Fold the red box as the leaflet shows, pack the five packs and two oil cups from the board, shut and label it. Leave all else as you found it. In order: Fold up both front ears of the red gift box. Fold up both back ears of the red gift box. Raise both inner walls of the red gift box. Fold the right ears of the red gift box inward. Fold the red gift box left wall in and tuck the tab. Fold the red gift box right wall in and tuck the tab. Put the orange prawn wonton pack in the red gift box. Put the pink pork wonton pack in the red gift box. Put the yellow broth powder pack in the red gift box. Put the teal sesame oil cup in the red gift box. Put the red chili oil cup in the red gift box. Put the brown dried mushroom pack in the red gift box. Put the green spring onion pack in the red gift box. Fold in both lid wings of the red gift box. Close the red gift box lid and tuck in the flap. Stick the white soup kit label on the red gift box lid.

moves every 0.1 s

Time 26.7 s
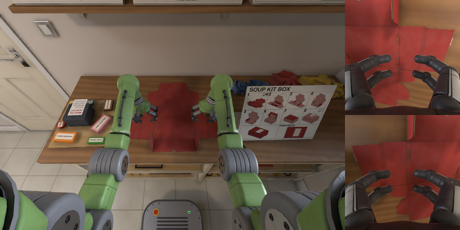C556 R540667361484599498401484499044t518470631i518529631m482530631r482471630e551616282 L466667360517599499401517498043t518530631i518471630m482471630r482530631e454615281 E500555

R510511547502500498500 L488511546502500502500
R510511545502500498500 L489511544502500502500
R508509536 L492509535
R505505524502500499500 L495505525502500501500
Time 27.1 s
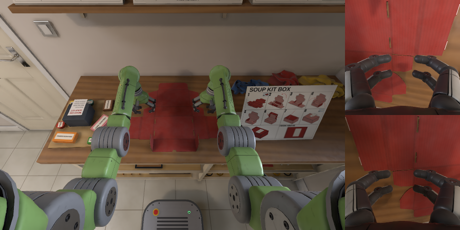C556 R544671377485599498401485499044t518470631i518529631m482530631r482471630e552611299 L462671376515599499401515499043t518530631i518471630m482471630r482530631e453610297 E500555

R503502512 L497502512
hold
R500499498 L500499498
hold
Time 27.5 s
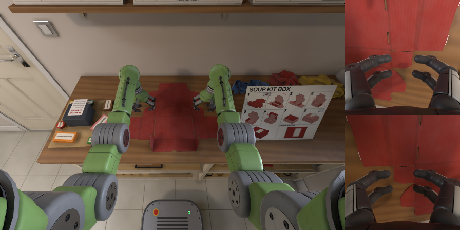C556 R544672380486599500401486498044t518470631i518529631m482530631r482471630e552610302 L461672378514599500401514499043t518530631i518471630m482471630r482530631e452609301 E500555

R500501499 L500501500
R501511505 L498511504
R503523511 L495523510
R504530514 L494531512500499500500
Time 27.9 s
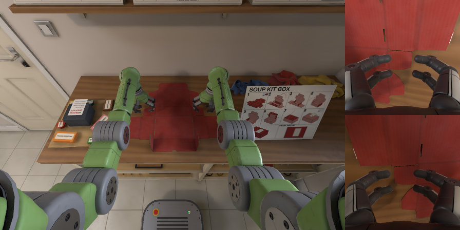C556 R545678383486599499401486498044t518470631i518529631m482530631r482471630e552610305 L460678381514599500401514499043t518530631i518471630m482471630r482530631e452609303 E500555

R504531513 L495532512
R502526508 L497526507
R500518502 L499517502
R498508498 L502508498
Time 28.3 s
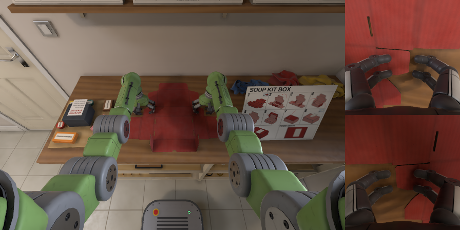C556 R546687386486599499401486499043t518470630i518529631m482530631r482471630e553608310 L459687384514599500401514498043t518530630i518471630m482471630r482529630e451608308 E500555

R495502497 L505503497
R492501497 L508502497
R491501499 L509502498r500501500
R490501499r500499501 L510502499
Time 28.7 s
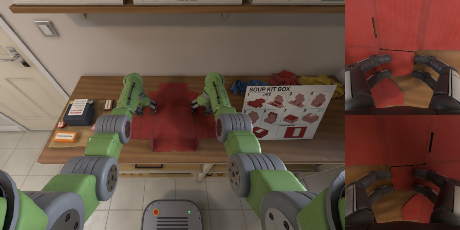C555 R543687386486599500401486498044t518470630i518529631m482530631r482471630e552608310 L462687385514599500401514498043t518530630i518471630m482471630r482530630e453608309 E500555

R490501499t500500501 L510501498
R492498498 L508499498
R494496498t500503500r500502500 L506496498t500497500
R494491498t500505499 L506491498t500495499r500496500
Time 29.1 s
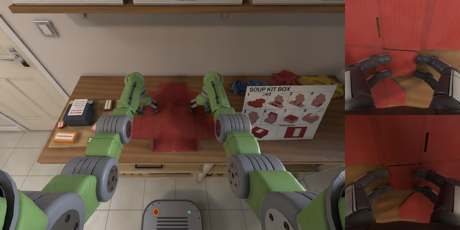C556 R542687386487599500401487498048t518466632i518529631m482530631r482467632e551608310 L463687384513599500401513498048t518534632i518471630m482471630r482533631e453608308 E500555

R493485498t500507498r500505499 L507485498t500493499
R491480498t500508498 L509481498t500492498r500494499
R488480497t500509497r500507498 L512480497t500491498r500493499
R484481497t500510497r500508498e493498501 L517480498t500490497
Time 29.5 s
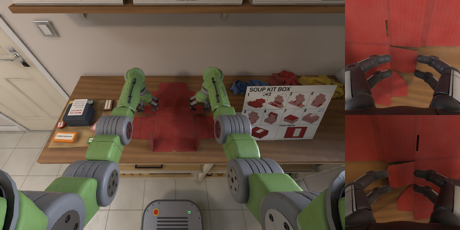C556 R540679386487599500401487498048t518466632i518529631m482530631r482467631e550608309 L465679384513599501401513498048t518535632i518471630m482471630r482534632e454607307 E500555

R479482498t500511497 L521482498t500489497r500492498
R475486498499500503500t500511497r500508498 L525486498499500498500t500488497r500491498
R473490498499500505500t500510498 L528490498499500496500
R473495498499500509500 L529495499499500491500t500492499
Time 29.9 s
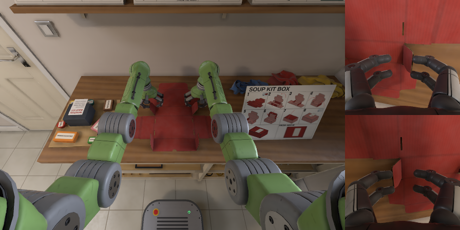C555 R531671387484599501401484498038t518475628i518529631m482530631r482476627e547606310 L474671386515599501401515498038t518525628i518471630m482471630r482524627e457604309 E500555

R474497498499500514500r500499502 L527497498499500486500r500500502e499503500
R474498498499500518500t500500502r500496503 L526499498499500482500t500500502r500504504
R475500498499500520500t500498503r500494504 L525501498500500480500t500502502r500506504
R476503498499500521500t500496503r500493504 L524504498500500478500t500504503r500508505
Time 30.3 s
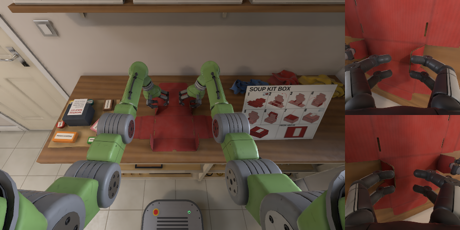C556 R520669386461592499408461498036t518477629i518529631m482530631r482474630e548605309 L485669385538592501408538499036t518523629i518471630m482471630r482525630e456604307 E500555

R478507498500500521500t500495503r500494502 L522508498500500478500t500505502r500507503
R483512497500500516500t500495502r500497500 L516512499500499484500t500505502r500503500
R491517497t500496501 L509517498t500504501
R498519498501500501500t500496501 L502519498501500499500r500501499
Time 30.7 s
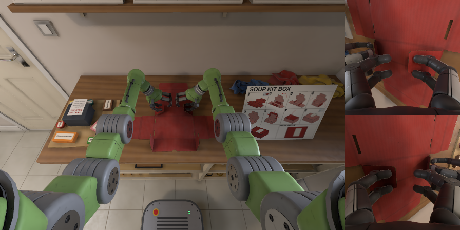C556 R514675385446584498416446498042t518471631i518529631m482530631r482470631e550607309 L491675385554584501416554498042t518529631i518471630m482471630r482529631e454607308 E500555

R501521498501500497500t500497500 L499520497501500502500
R502517498 L497517498500500503500t500501499
R502512498 L498512498
R502502499500501499500 L498502498500500502500
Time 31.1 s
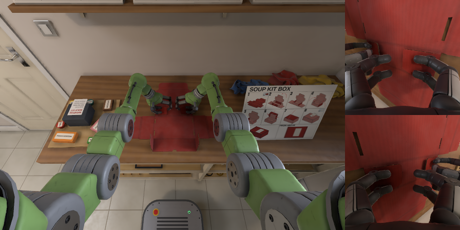C556 R515681385448586499414448498043t518470631i518529631m482530631r482470631e549608310 L490681385551586501414551498042t519529630i518471630m482471630r482530631e455607309 E500555

R503493498500501497500 L497493497501500503500
R507482498500500494500 L493482498501500506500t500502501
R512472498500500490500t500499500 L488473499500500509500
R519467498501500486500 L481467498500500514500t500500501
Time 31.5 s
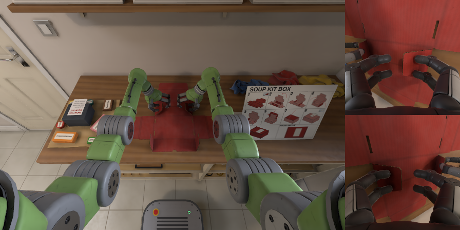C556 R519673385458591499409458499045t518469631i518529631m482530631r482470631e549607308 L486674384542591501409542498044t518531631i518471630m482471630r482530630e455607306 E500555

R525466496500500483500t500501500 L475465496500500517500t500499500
R530471490500500483500 L470470489499500517500
R533478483500500485500 L467478482499500514500
R534489473499500490500 L466489472499500510500
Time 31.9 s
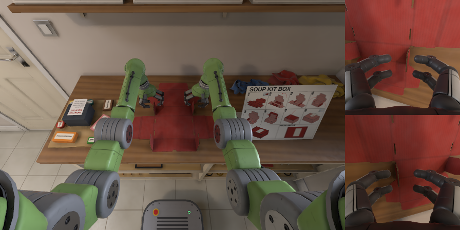C556 R532664381478598501402478499044t518470631i518529631m482530631r482470631e548606304 L473664380522597501403522498043t518530631i518471630m482471630r482530630e456605302 E500555

R534496465499499494500 L467496464499500506500
R536502462499499496500 L465502461499501504500
R539505465499500497500 L462505464499501503500e488516471
R541507471499500497500 L460507470499500503500e487514477
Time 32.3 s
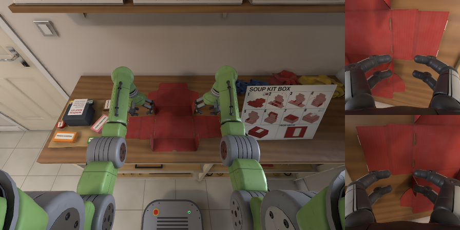C555 R547665368483599500401483498044t518470631i518529631m482530631r482470631e553612292 L459665366517599501401517498043t518530631i518471630m482471630r482530630e451611290 E500555

R541509477 L460509477499500503500e488512483
R534508485499500498500 L466508484
R524506490499500498500 L476506489499500502500
R512502494 L487503494
